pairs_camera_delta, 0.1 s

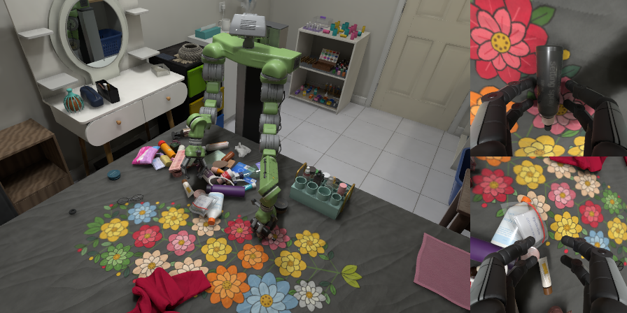R -202 92 1473, -8 99 14, -92 -2 -38, 40, tips 18 -28 147, 18 28 146, -18 28 147, -18 -28 147. L 132 339 1421, -4 78 62, 77 -37 52, 51, tips 18 34 147, 18 -34 147, -18 -34 147, -18 34 147. Base. Camera 1163, 3 -79 -62

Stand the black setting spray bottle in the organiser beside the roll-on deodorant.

R: position x=+0 y=+0 z=+0 grip=+1 thumb thumb_x=+0 thumb_y=+0 thumb_z=+0 index index_x=+0 index_y=+0 index_z=+0 middle middle_x=+0 middle_y=+0 middle_z=+0 ring ring_x=+0 ring_y=+0 ring_z=+0 | L: position x=+0 y=+0 z=+0 grip=-7 thumb thumb_x=+0 thumb_y=-5 thumb_z=+0 index index_x=+0 index_y=+6 index_z=+0 middle middle_x=+0 middle_y=+5 middle_z=+0 ring ring_x=+0 ring_y=-5 ring_z=+0 | base forward=+0 left=+0 turn_left=+0.0
